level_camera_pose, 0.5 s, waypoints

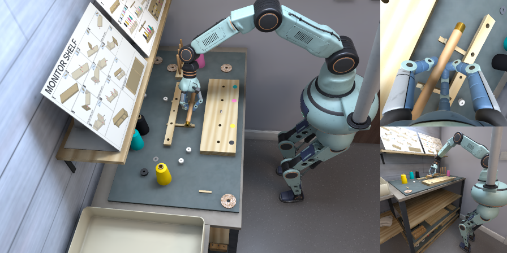R -89 1119 971, -8 89 -45, -99 -2 13, 11, tips 0 -20 146, 5 8 141, -7 8 142. Base. Camera 2053, -6 79 61, 100 8 0
R478780493492589455401498513011t500500500i500500500m500500500 B500500500

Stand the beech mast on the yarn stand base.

R486772492494599490401495513009t500530482i491479489m514480486
